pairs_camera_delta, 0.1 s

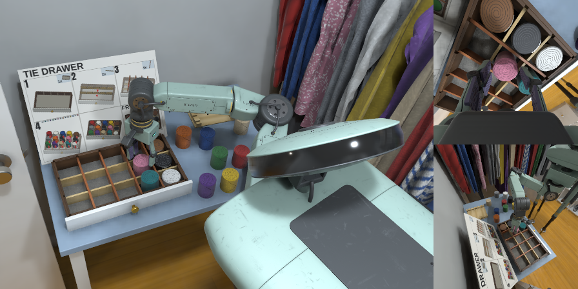R -229 36 1279, -12 68 72, 88 41 -24, 57. Base. Camera 1056, 12 -69 -72

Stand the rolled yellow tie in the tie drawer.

position x=+14 y=-23 z=-25 grip=+5 | base forward=+0 left=+0 turn_left=+0.0
